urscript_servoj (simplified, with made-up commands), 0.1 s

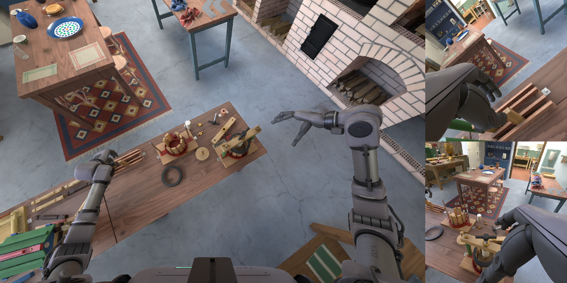R joints 16 47 116 84 -85 9, 461 -291 459, -25 42 -87, 86 52 0, 96, tips 15 -12 123, 26 105 124, 5 106 125, -16 106 122, -40 102 103. L joints -8 38 81 23 -40 28, 421 573 163, 1 -1 -100, -91 -41 0, 29, tips 15 -25 124, 22 -69 125, 5 -69 125, -11 -40 66, -27 -37 59. Torso joints 694. Base. Head 0 69. Camera 216 0 981, 36 0 -93, 0 -100 0
right: servoj([0.2715, 0.8124, 2.0299, 1.4726, -1.4922, 0.1533])
right: rq_move(0)
right: set_thumb([0.015, -0.012, 0.123])
right: set_index([0.026, 0.105, 0.124])
right: set_middle([0.005, 0.106, 0.125])
right: set_ring([-0.016, 0.106, 0.122])
right: set_little([-0.040, 0.102, 0.103])
left: servoj([-0.1444, 0.6670, 1.4129, 0.3961, -0.6985, 0.4945])
left: rq_move(179)
left: set_thumb([0.015, -0.025, 0.124])
left: set_index([0.022, -0.069, 0.125])
left: set_middle([0.005, -0.069, 0.125])
left: set_ring([-0.011, -0.040, 0.066])
left: set_little([-0.027, -0.037, 0.059])
set_torso([0.694])
set_base([0.000, 0.000, 0.0000])
set_head([0.0010, 1.1990])

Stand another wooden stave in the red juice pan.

left: servoj([-0.1038, 0.6205, 1.3229, 0.3104, -0.6845, 0.5655])
left: rq_move(177)
left: set_thumb([0.015, -0.024, 0.124])
left: set_index([0.023, -0.069, 0.125])
left: set_middle([0.005, -0.068, 0.125])
left: set_ring([-0.012, -0.040, 0.065])
set_base([0.000, 0.000, 0.0001])
